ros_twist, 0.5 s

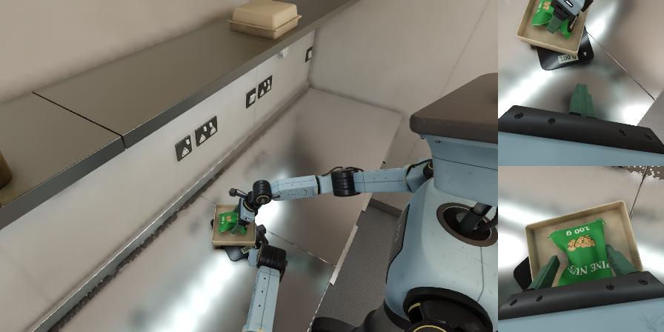R 612 -132 958, 44 23 -87, 47 -88 1, 85. L 418 -6 1036, 28 -47 -84, -86 -51 0, 0. Camera 228 498 1917, 34 -66 -66, -88 -48 3

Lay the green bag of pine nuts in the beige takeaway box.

right_twist: {linear: {x: -0.013, y: -0.007, z: 0.130}, angular: {x: 0.00, y: 0.00, z: 0.00}}
right_gripper: {position: 0.098}
left_twist: {linear: {x: 0.000, y: 0.000, z: 0.000}, angular: {x: 0.00, y: 0.00, z: 0.00}}
left_gripper: {position: 0.000}
